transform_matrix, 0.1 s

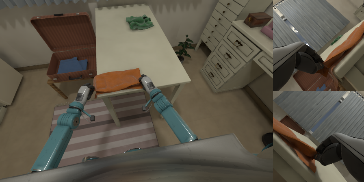R 533 -113 812, 68 16 -72, 70 17 69, 0, tips 14 45 122, 21 56 125, 4 53 123. L 527 182 810, 67 -19 -72, -69 20 -69, 0, tips 16 -44 123, 22 -55 125, 5 -52 123. Base. Head -10 58. Camera 126 -12 1376, 52 -9 -85, -17 -99 0
right matrix: -0.238 0.698 0.675 0.533 0.971 0.172 0.164 -0.113 -0.002 0.695 -0.719 0.812; gripper: 0.000; thumb: 0.014 0.045 0.122; index: 0.021 0.056 0.125; middle: 0.004 0.053 0.123
left matrix: -0.280 -0.691 0.666 0.527 -0.960 0.204 -0.192 0.182 -0.003 -0.693 -0.721 0.810; gripper: 0.000; thumb: 0.016 -0.044 0.123; index: 0.022 -0.055 0.125; middle: 0.005 -0.052 0.123
base: 0.000 0.000 0.000
head: -0.173 1.012

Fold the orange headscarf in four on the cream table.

right matrix: -0.238 0.699 0.675 0.534 0.971 0.172 0.164 -0.115 -0.002 0.694 -0.720 0.807; thumb: 0.020 0.075 0.104; index: 0.020 0.032 0.113; middle: 0.005 0.046 0.119
left matrix: -0.280 -0.691 0.666 0.530 -0.960 0.203 -0.192 0.184 -0.003 -0.693 -0.721 0.805; thumb: 0.020 -0.076 0.104; index: 0.019 -0.031 0.112; middle: 0.005 -0.043 0.118
head: -0.173 1.011
